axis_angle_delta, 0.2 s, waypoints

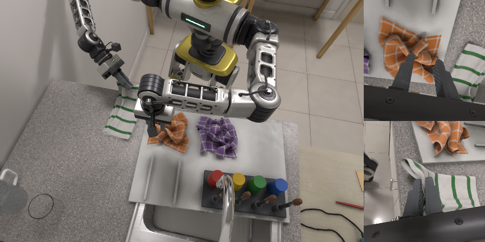R 360 -140 253, 9 80 -60, 83 28 49, 6. L 469 68 312, 1 0 -100, 34 -94 0, 31. Base. Camera 730 300 1011, -41 -22 -89, -52 85 3

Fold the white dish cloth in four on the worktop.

right position: 3.6 0.9 1.5; rotation: -0.25 0.97 0.00 13.9; gripper: 0.3
left position: 0.0 0.0 0.0; rotation: 0.34 0.93 0.11 0.3
base: 0.0 0.0 0.0
